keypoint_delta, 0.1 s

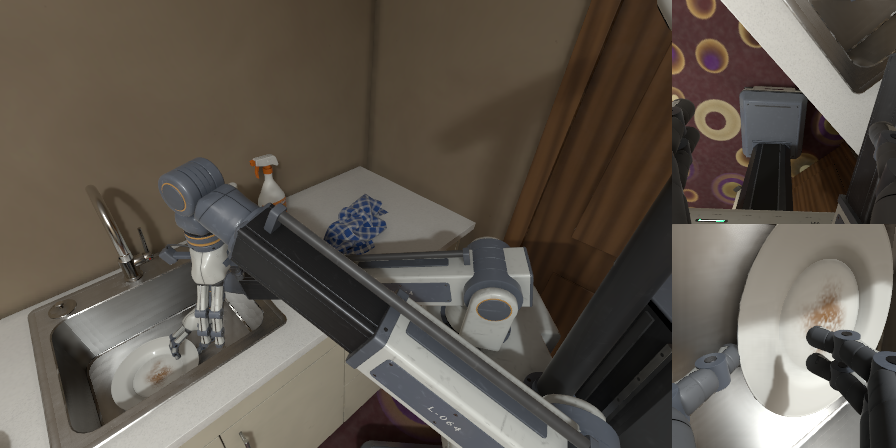R -443 890 582, -47 82 -34, -66 -58 -48, 48, tips 0 -40 145, 12 25 146, -12 25 147. L -201 484 412, 0 100 0, 7 0 100, 126, tips 0 75 145, 12 -74 147, -12 -74 147. Camera 1675, 0 60 80, 100 1 0

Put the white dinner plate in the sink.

R505495504504501503508511506t500503499i500501500m500502500 L500500500500500500500500500
